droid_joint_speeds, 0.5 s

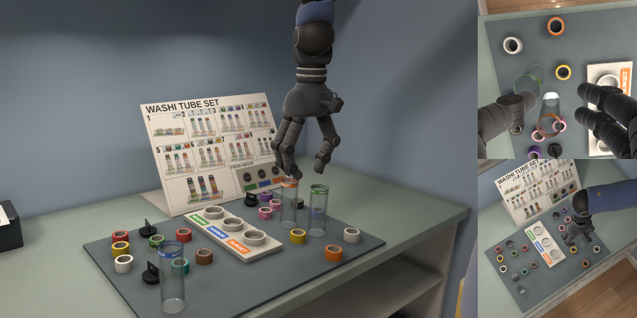R joints 105 35 -125 107 -61 5 69, 734 -206 176, 0 1 -100, 0 100 1, 44, tips 0 -35 176, 15 31 177, -15 31 177. Torso joints 845. Base. Camera 80 304 442, 84 -45 -29, -47 -88 1

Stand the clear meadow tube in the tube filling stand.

[0.00, 0.10, -0.05, -0.04, 0.02, 0.00, -0.14, 0.66, 0.000, -0.023, 0.005, 0.000, 0.019, 0.003, 0.000, 0.019, 0.003, -0.006, 0.000, 0.000, 0.000]
